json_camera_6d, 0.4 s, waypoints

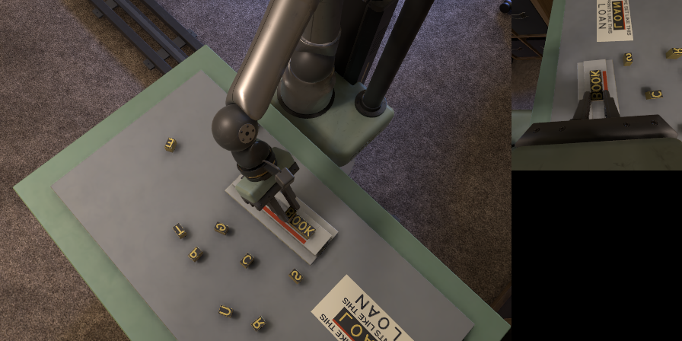R 63 77 858, 44 66 61, -67 69 -27, 23. Base. Camera 1747, 0 -37 -93
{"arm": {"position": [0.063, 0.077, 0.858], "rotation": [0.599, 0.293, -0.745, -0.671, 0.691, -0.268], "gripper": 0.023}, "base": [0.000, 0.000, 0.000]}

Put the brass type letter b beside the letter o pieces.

{"arm": {"position": [0.064, 0.082, 0.869], "rotation": [0.599, 0.294, -0.744, -0.672, 0.690, -0.269], "gripper": 0.000}, "base": [0.000, 0.000, 0.000]}
